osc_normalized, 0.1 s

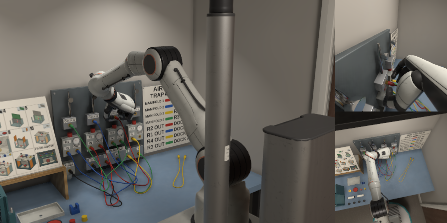R 854 -143 258, 54 -6 -84, -11 -99 0, 17, tips 24 39 155, 24 94 157, 9 62 105, -14 57 93, -30 56 82. Base. Camera -507 652 689, 75 -61 -25, -63 -77 -1

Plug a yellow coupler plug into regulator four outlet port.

[-0.037, 0.000, 0.014, 0.000, 0.000, 0.000, 0.75, 0.000, 0.000, 0.000, 0.000, 0.000, 0.000, 0.000, 0.000, 0.000, 0.000, 0.000, 0.000, 0.000, 0.000, 0.000, 0.000, 0.000, 0.000]
